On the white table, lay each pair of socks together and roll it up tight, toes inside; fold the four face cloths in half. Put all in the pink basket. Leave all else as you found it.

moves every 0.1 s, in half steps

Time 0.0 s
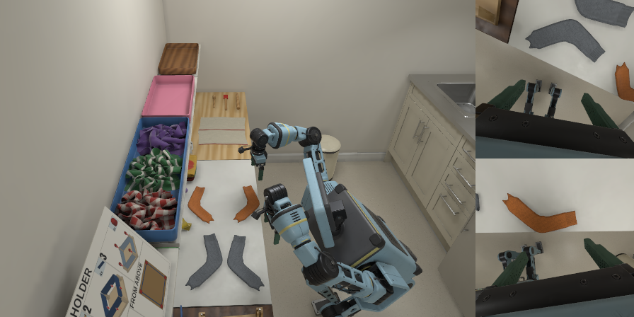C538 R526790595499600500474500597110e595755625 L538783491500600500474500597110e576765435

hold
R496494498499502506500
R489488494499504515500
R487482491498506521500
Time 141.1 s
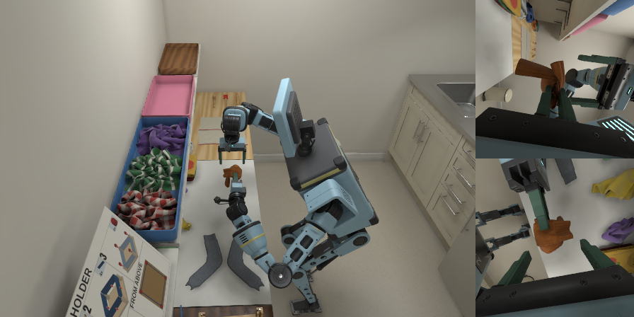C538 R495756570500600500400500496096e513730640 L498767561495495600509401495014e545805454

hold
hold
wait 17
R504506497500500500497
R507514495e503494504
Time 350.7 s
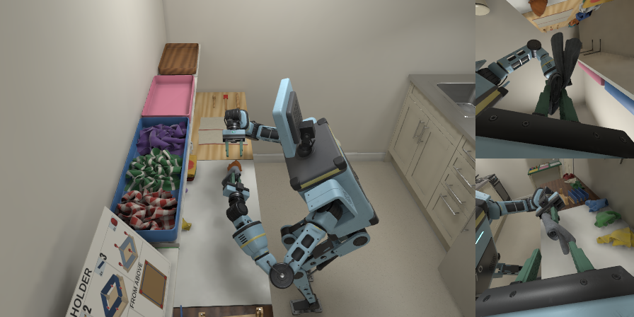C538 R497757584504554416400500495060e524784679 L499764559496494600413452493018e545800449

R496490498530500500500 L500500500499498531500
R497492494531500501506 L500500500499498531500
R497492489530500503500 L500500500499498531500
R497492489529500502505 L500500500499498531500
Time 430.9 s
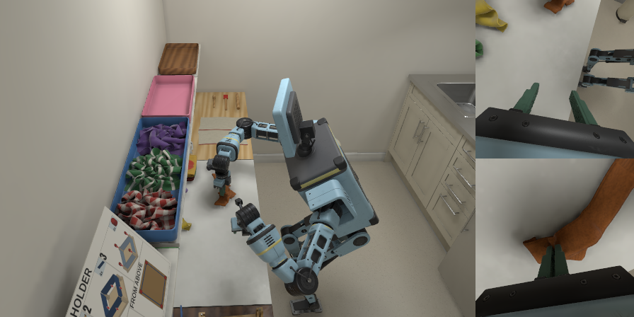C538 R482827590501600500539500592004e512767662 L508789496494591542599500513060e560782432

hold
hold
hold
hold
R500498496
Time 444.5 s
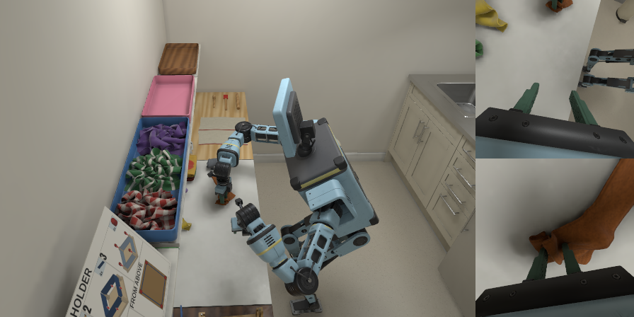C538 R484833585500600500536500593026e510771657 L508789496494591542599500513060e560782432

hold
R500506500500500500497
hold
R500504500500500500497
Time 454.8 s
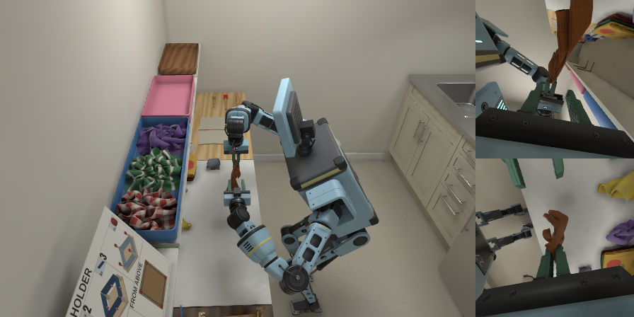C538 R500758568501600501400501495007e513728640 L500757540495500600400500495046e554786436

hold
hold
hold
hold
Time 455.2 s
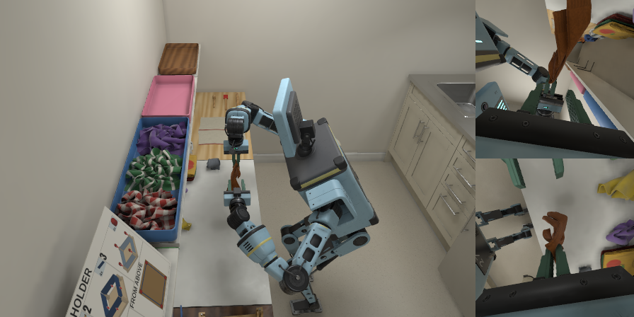C538 R500758568501600501400501495007e513728640 L500757540495500600400500495046e554786436

hold
hold
hold
hold
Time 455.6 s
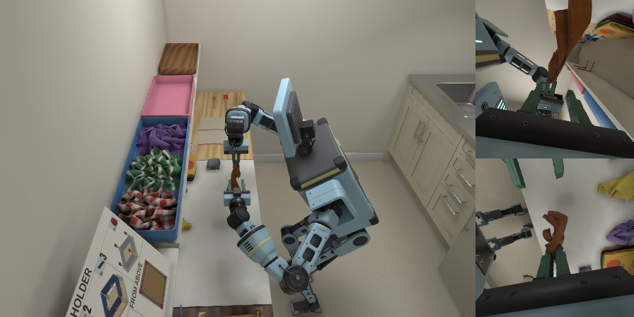C538 R500758568501600501400501495007e513728640 L500757540495500600400500495046e554786436

hold
hold
hold
hold
hold
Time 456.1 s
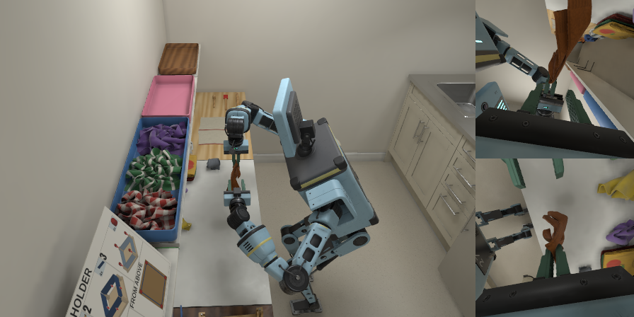C538 R500758568501600501400501495007e513728640 L500757540495500600400500495046e554786436

hold
hold
L500500509496500500500
L500502521493500501503
L502504530491500500500
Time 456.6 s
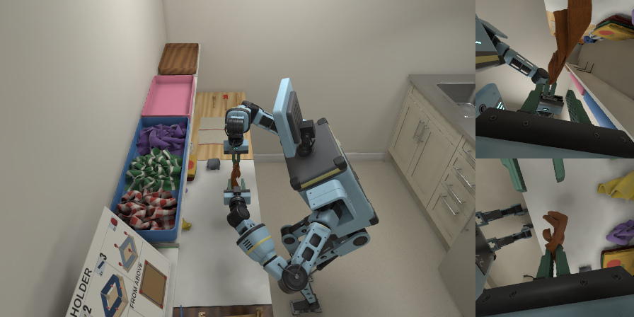C538 R500758568501600501400501495007e513728640 L500757542495503600400500495048e553785437

L501506537487500500504
L502506539487500500500
L501506541487500500500
L502508539487500500500
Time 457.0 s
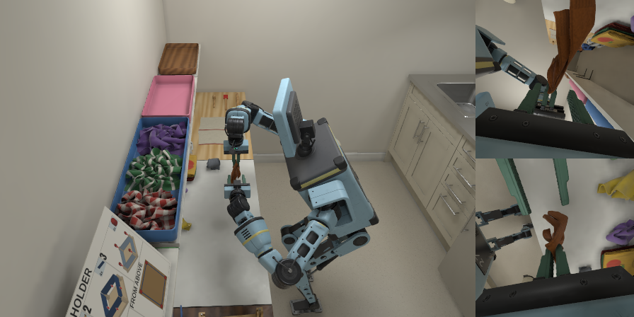C538 R500758568501600501400501495007e513728640 L500758550495511599400500495052e546780440

L500506538488500501500
L502506539493500501500e473478517
L499506540497500501503
L499506540
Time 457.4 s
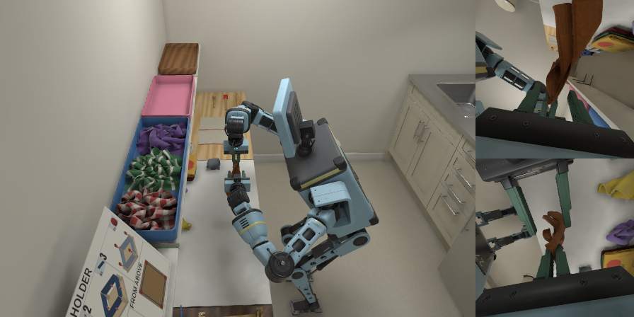C538 R500758568501600501400501495007e513729640 L500760560495518598400499495055e540776444

L499506540
L500508538
L498506538
L497504530
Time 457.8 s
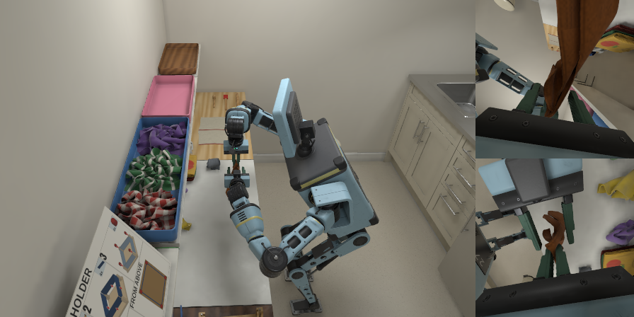C538 R500758568501600501400501495007e513729640 L499761567495518598400499495055e535776449

L500504521
L502502510
hold
hold
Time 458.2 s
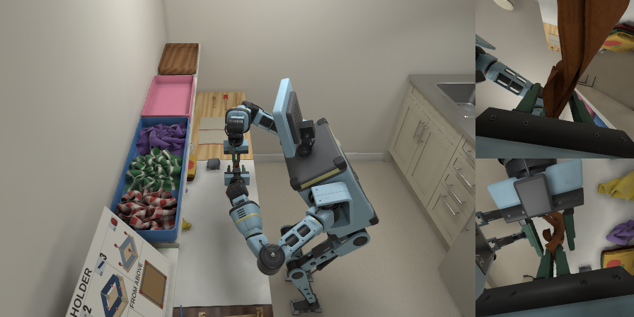C538 R500758568501600501400501495007e513729640 L499762571495518598400499495055e533775451

L498502499501500498497
hold
L500502500
L500502500500500500497
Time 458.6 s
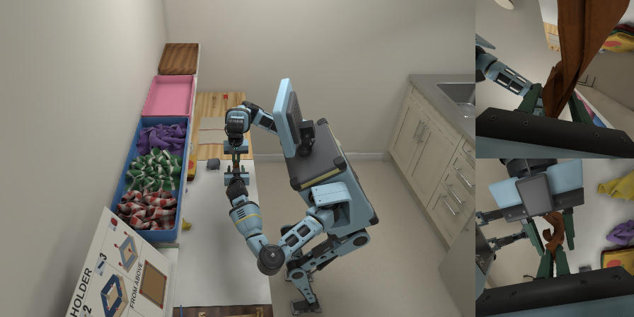C538 R500758568501600501400501495007e513729640 L499762571495517598400500495049e533776451

hold
L500500500501500498497
L500500500
L500500500500500500497
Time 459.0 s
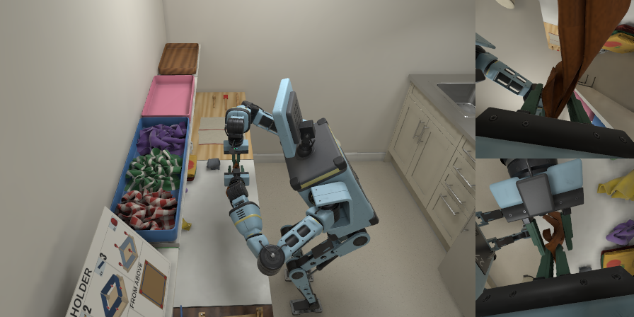C538 R500758568501600501400501495007e513729640 L499762571496517598400501495043e533776451

hold
L500500500500500500497
hold
L500500500500500500497
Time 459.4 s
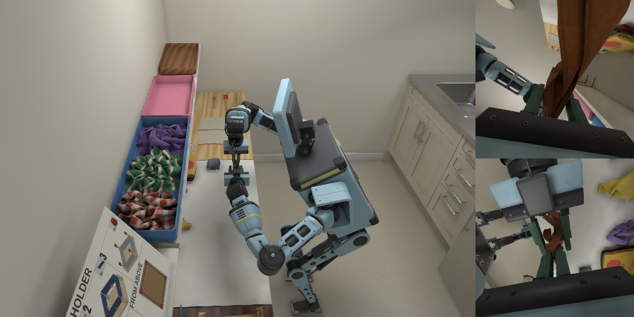C538 R500758568501600501400501495007e513729640 L499762571496517598400501495037e533776451

hold
L500500500500500500497
hold
L500500500500500500497
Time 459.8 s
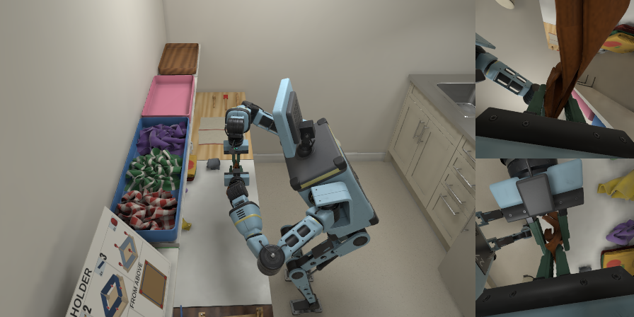C538 R500758568501600501400501495007e513729640 L499762571496517598400501495031e533776451

hold
L500500500500500500497
hold
L500500500500500500497
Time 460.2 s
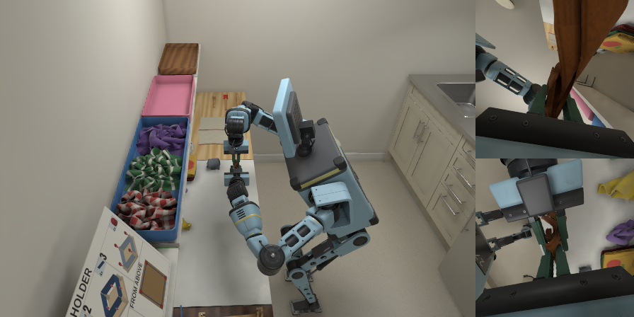C538 R500758568501600501400501495007e513729640 L499762571496517598400501495025e533776451

hold
L500500500500500500497
hold
L500500500500500500497
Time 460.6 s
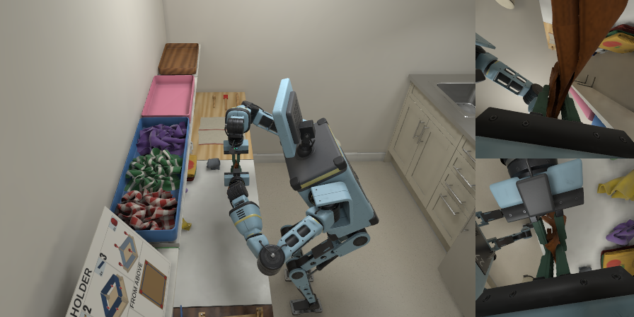C538 R500758568501600501400501495007e513729640 L499762571496517598400501495019e533776451

hold
L500500500500500500497
hold
L500500500500500500497
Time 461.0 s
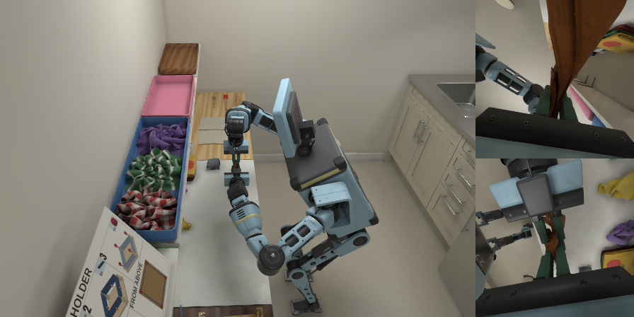C538 R500758568501600501400501495007e513729640 L499762571496517598400501495013e533776451

hold
L500500500500500500497
hold
L500500500500500500497
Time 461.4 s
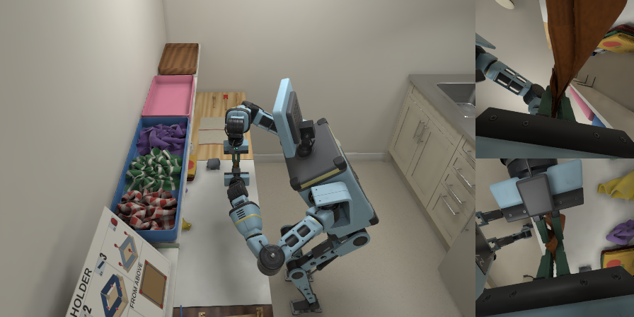C538 R500758568501600501400501495007e513729640 L499762571496517598400501495008e533776451

hold
hold
hold
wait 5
R500500500500500500509
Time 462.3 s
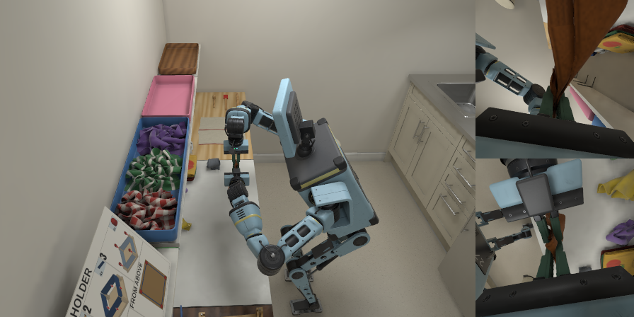C538 R500758568501600501400501495008e513729640 L499762571496517598400501495008e533776451

hold
hold
hold
R500500500500500500506
hold
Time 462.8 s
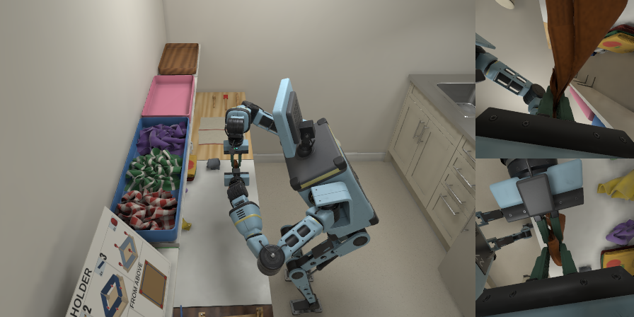C538 R500758568501600501400501495022e513729640 L499762571496517598400501495008e533776451

hold
hold
R499494502497500501503
R498482504497502501500
R499470511496504500507
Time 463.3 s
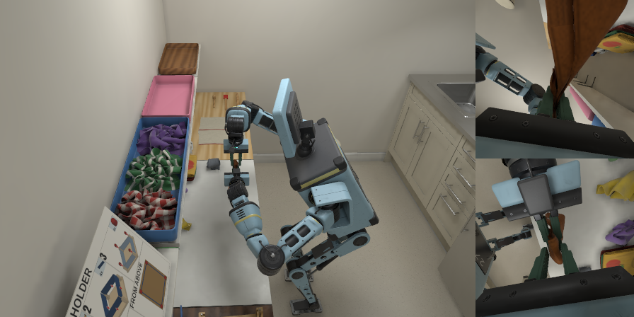C538 R499757568500600499400500495025e514728641 L499762571496517598400501495008e533776451

R499462520491504500500e512482524
R500464525489506499503e512486533
R500470525488512498500
R499480522488518493500
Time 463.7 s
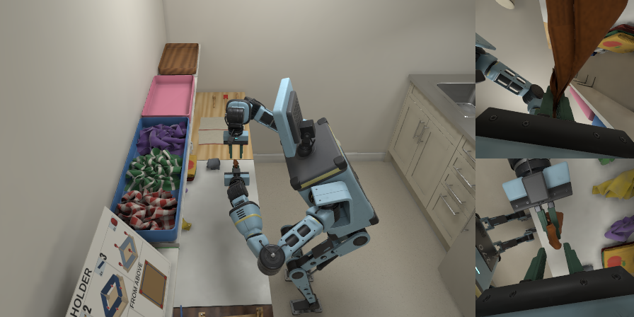C538 R499749573501600492400501501035e516726647 L499762571496517598400501495008e534776451

R500488521487524491500
R501494519487528491500 L500500500500500504500
R501498519488528489500 L500498500501500512500
R500500516486528488500 L500498500500502521500
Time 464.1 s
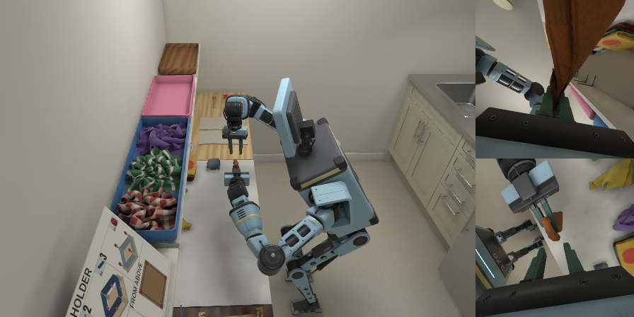C538 R499747577505598481402509520035e517728654 L499762571495517598400497495008e534776451

R500500516486528488500 L500500500501504528500
R499500518487528491500 L500500500501504532500
R499500518487528491500 L500500500503502533500
R499500518486528488500e515510540 L500498500503502533500
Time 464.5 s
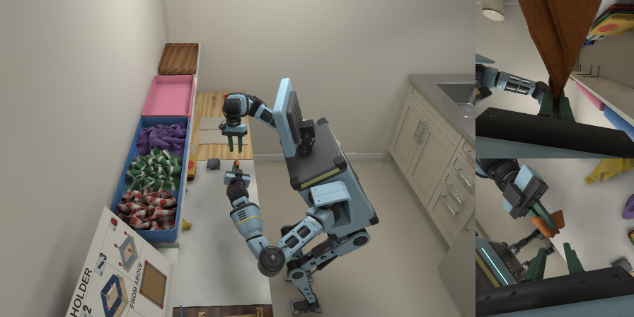C538 R499748581508595470410520539035e519731663 L499762571493515599403474497008e534779451

R500500516486528488500 L499500502501504532500
R499498518485528490500 L499498502501504532500
R498500517487528491500 L500498500503502533500e502506501
R498500517488528489500 L502500501503502533500
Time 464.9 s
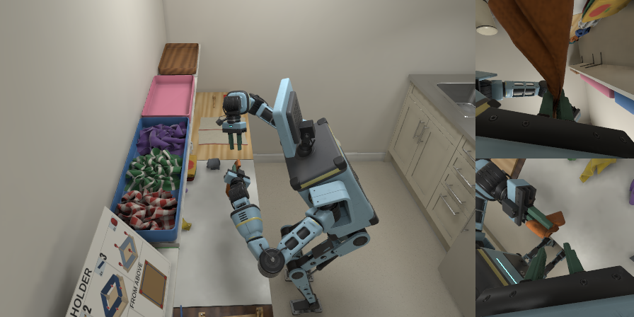C538 R499748585507590458422531554035e522734671 L499762571492512599413451499008e534782451

R500500516486528488500 L500498500501504532500
R499498518485528490500 L500498500501504532500
R498500517487526491500 L500498500503504533500
R498500517486526488500 L500500500503502533500
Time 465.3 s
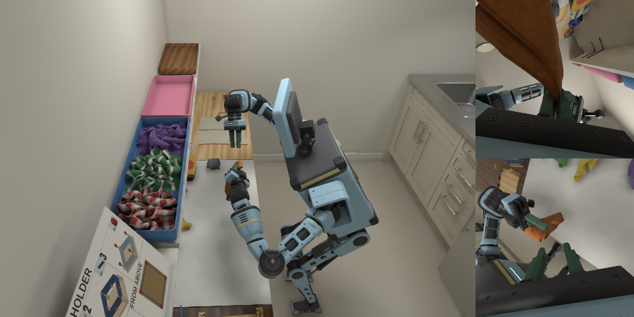C538 R499747588505585448437543565035e526738679 L499762571492509599428431501008e535786452

R497502514487526486500 L500500500501502532500
R500504513489524483500 L500500500500504534500
R502504510489522478500 L500498500502504535500
R500506509487520477500e517510523 L500498500503502533500
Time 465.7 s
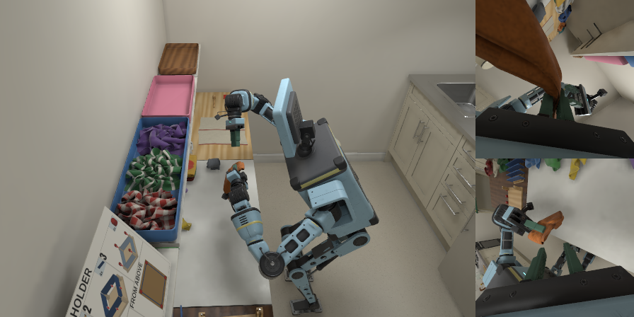C538 R499748591505579439457557570035e529741685 L499761571492507599448415502008e535790454

R500506509487520477500e516508520 L500498500501502532500
R502504505492516482500e510512515 L500500500500502525500
L500500500501502512500
L500500500
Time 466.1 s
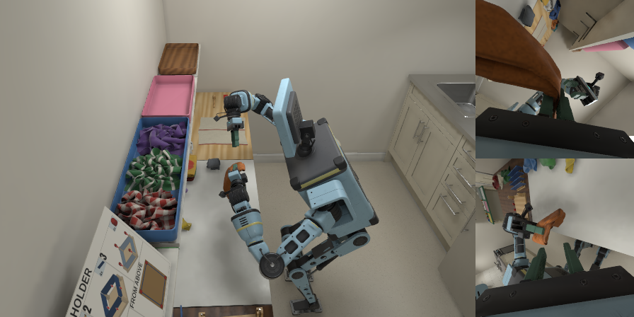C538 R499749592507574434472565570035e532743688 L499761571493505600463407502008e536792455

R500500500500500500500
hold
hold
hold
hold
